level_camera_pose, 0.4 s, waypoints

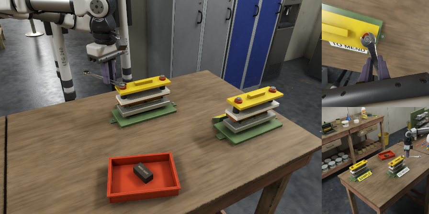R -162 346 697, -1 100 -2, -56 -2 -83, 14. Base. Camera 1343, 1 55 84, 100 -1 0
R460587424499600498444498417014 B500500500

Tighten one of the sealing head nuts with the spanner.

R462587427500600499426499432007 B499500500
